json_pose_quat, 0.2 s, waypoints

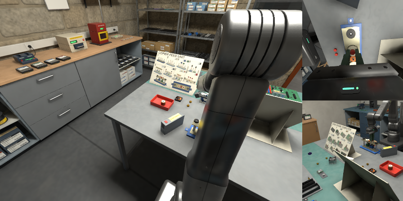R 465 47 116, 0 0 -100, 100 0 0, 16. Base. Camera -96 47 625, 67 42 -61, 53 -85 0
{"arm": {"position": [0.465, 0.047, 0.116], "rotation": [0.000, -0.706, -0.709, -0.001], "gripper": 0.016}, "base": [0.000, 0.000, 0.000]}

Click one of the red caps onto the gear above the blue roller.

{"arm": {"position": [0.465, 0.047, 0.115], "rotation": [0.001, -0.704, -0.710, 0.001], "gripper": 0.028}}
